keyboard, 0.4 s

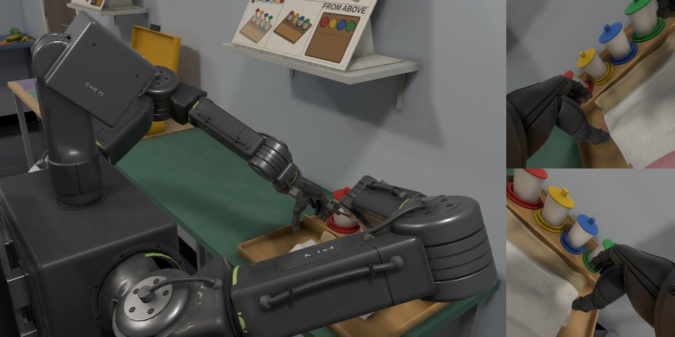R 261 554 789, 3 100 3, 79 -4 62, 61, tips 12 3 105, 18 77 106, 3 76 106, -10 77 102, -23 77 91. L 125 555 945, 3 100 3, -84 4 -55, 64, tips 13 -2 105, 17 -78 105, 3 -78 105, -11 -78 103, -23 -79 90. Base. Camera 645, 0 41 91, 100 0 0

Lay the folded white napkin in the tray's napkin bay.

R> d2 r18 s38 k1 q5 j1 z20 thumb 0 -6 -1 index 0 6 -1 middle 1 6 0 ring 0 6 0 little 0 6 -3 L> a34 r18 w21 k1 e5 j1 z17 thumb 0 5 -1 index 0 -5 -1 middle 0 -5 0 ring 0 -7 0 little 0 -4 -2
